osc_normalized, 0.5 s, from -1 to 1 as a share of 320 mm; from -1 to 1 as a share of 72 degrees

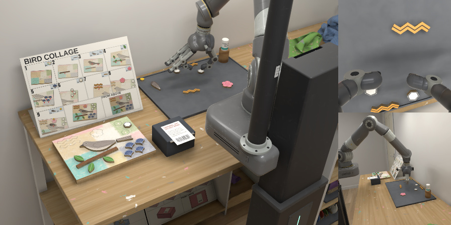R 602 -170 80, 4 10 -99, 40 91 10, 35, tips 0 -30 157, 30 123 159, 0 28 160, -30 122 159. Base. Camera -720 960 1136, 64 -48 -60, -58 -81 3

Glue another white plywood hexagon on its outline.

[0.159, -0.205, -0.080, 0.000, -0.001, -0.058, 0.54, 0.000, 0.000, 0.000, 0.000, 0.000, 0.000, 0.000, 0.000, 0.000, 0.000, 0.000, 0.000, 0.000, 0.000, 0.000]
